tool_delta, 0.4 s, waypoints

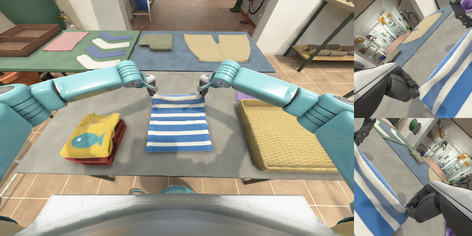R 132 438 449, 0 100 4, -17 -4 98, 0, tips 15 36 124, 21 51 126, 4 48 126. L -126 438 448, 1 100 4, -17 4 -98, 0, tips 15 -41 124, 21 -51 126, 5 -40 122. Base. Head 0 56. Camera 1331, 0 83 56, 100 0 0

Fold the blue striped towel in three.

R508450466491501493500t505539480i497473485m501486491 L510550466510500507500t506464479i497527485m501506496 E501499
